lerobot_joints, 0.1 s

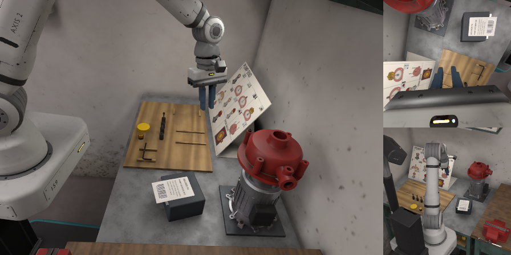R joints -28 24 101 -12 51 97, 551 219 270, 13 -11 -99, -88 -47 -7, 19. Torso joints 476. Base. Camera 507 -429 637, 1 82 -58, 99 7 11
{"j1.pos": -27.8, "j2.pos": 24.3, "j3.pos": 101.3, "j4.pos": -11.8, "j5.pos": 51.1, "j6.pos": 97.2, "grip.pos": 17, "t1.pos": 475.7, "forward.pos": 0.0, "left.pos": 0.0, "turn_left.pos": 0.0}

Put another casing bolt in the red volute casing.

{"j1.pos": -33.9, "j2.pos": 24.6, "j3.pos": 106.1, "j4.pos": -17.1, "j5.pos": 46.8, "j6.pos": 103.1, "grip.pos": 17, "t1.pos": 475.7, "forward.pos": 0.0, "left.pos": 0.0, "turn_left.pos": 0.0}
